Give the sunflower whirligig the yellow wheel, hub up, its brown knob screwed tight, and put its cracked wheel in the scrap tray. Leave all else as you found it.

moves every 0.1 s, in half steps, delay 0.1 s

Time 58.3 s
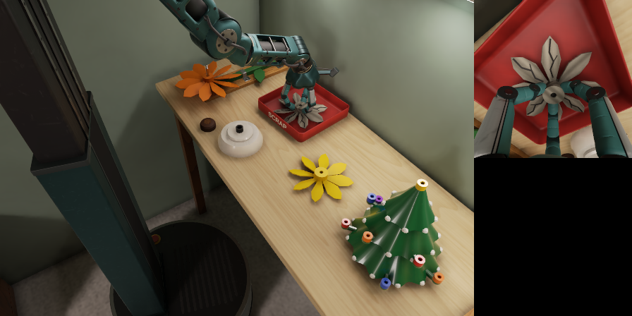C547 R542691485501600500449500414028t500478651i520512652m480511652e486600438

Rt500499500i501501500m499501500
Rt500499499i502501499m499501499
Rt500494500i506503500m495503500
Rt500491501i508504501m494504500
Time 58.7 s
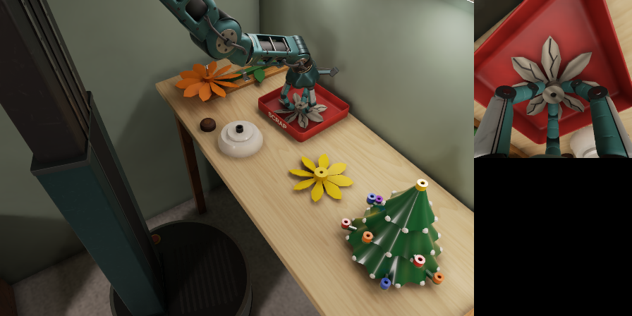C547 R542691485501600500450500414034t500475651i522513651m477513652e486600438

Rt500490501i508505501
R500498500t500491501
R500484500t500493501i501501500
R500468498502500499500t500498501
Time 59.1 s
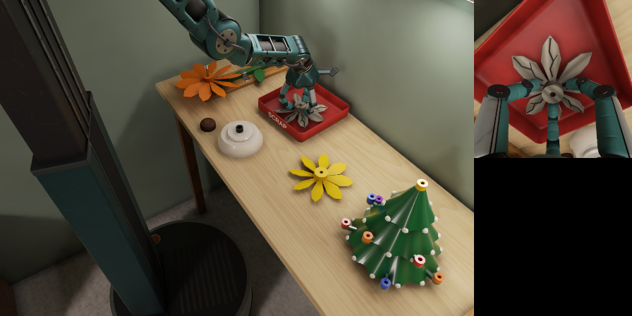C547 R542690485500600500450500414050t500465652i529517652m473516652e485600438

R500454484509500490500t500508499i489494497m510494497
R500446467513500481500t500501500i499499500m500500501
R499456454516500475500t500505499i495497499m505497499
R501474445519500472500t500497501i506503502m493504502
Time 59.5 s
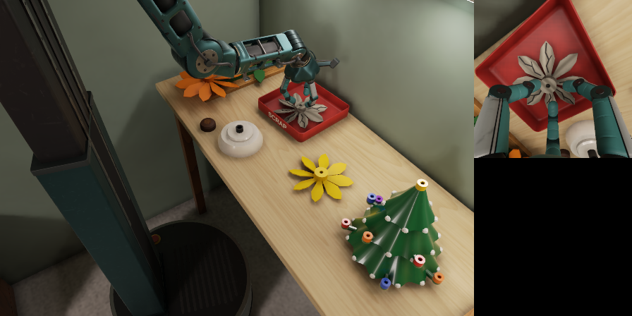C547 R543679479513599509451514414043t500467652i525514651m476514652e471608427

R504488441518500469500i505503501
R505494439514500466500
R505498429510500467500t500499500
R506500417505502470500
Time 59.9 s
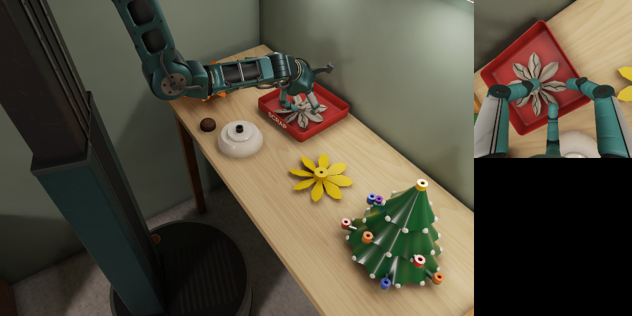C547 R544677467533593519456533416051t500466653i529517653m471517653e460610419

R508500407499502479500
R510502401490502491500
R514502402485502502500
R512502408483502510500
